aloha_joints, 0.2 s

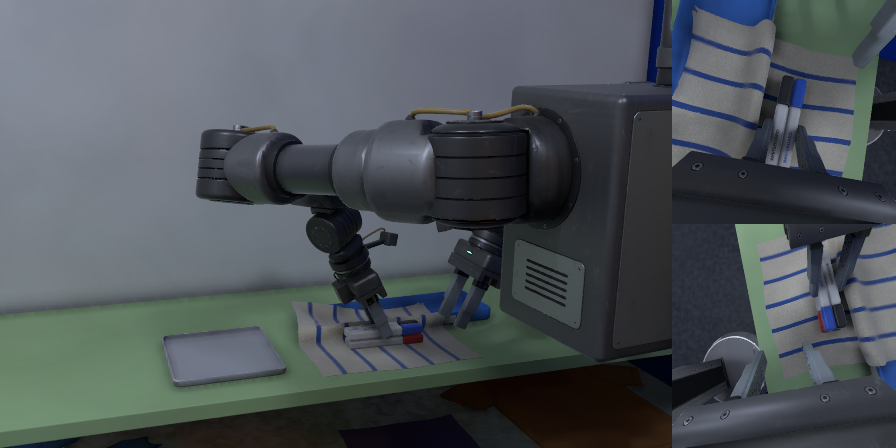R joints 93 12 -107 110 -49 -8 101, 448 34 76, 4 42 -91, 99 -10 0, 50. L joints 85 29 -102 90 -56 10 55, 546 121 33, -4 -42 -91, -99 11 0, 32. Torso joints 704. Base. Camera -603 712 524, 89 -39 -23, -40 -92 1
[1.483, 0.509, -1.773, 1.571, -0.970, 0.174, 0.968, 0.29, 1.624, 0.212, -1.861, 1.922, -0.859, -0.140, 1.759, 0.46, 0.704, 0.000, 0.000, 0.000]

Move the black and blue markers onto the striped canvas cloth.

[1.483, 0.508, -1.773, 1.569, -0.970, 0.174, 0.968, 0.40, 1.624, 0.212, -1.861, 1.922, -0.859, -0.140, 1.758, 0.46, 0.704, 0.000, 0.000, 0.000]
